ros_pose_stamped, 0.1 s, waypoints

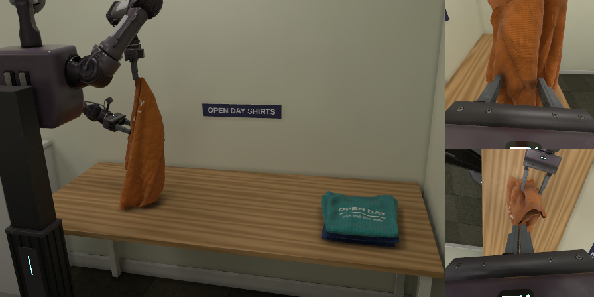R 416 -204 602, -1 0 -100, 97 24 0, 3. L 454 -141 354, -9 -95 -31, -100 9 0, 63. Base. Camera -1321 -1099 938, 90 27 -33, 27 -96 -5
right_pose: {position: {x: 0.4158, y: -0.2044, z: 0.6016}, orientation: {x: -0.617, y: -0.787, z: 0.001, w: 0.003}}
right_gripper: {position: 0.0026}
left_pose: {position: {x: 0.4535, y: -0.1411, z: 0.3541}, orientation: {x: 0.546, y: -0.599, z: 0.395, w: 0.433}}
left_gripper: {position: 0.0631}
base: {forward: 0.0000, left: 0.0000, turn_left: 0.000}

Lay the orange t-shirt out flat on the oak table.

right_pose: {position: {x: 0.4157, y: -0.2036, z: 0.6021}, orientation: {x: -0.616, y: -0.788, z: 0.001, w: 0.003}}
right_gripper: {position: 0.0028}
left_pose: {position: {x: 0.4537, y: -0.1453, z: 0.3522}, orientation: {x: 0.542, y: -0.603, z: 0.394, w: 0.433}}
base: {forward: -0.0002, left: 0.0004, turn_left: 0.000}
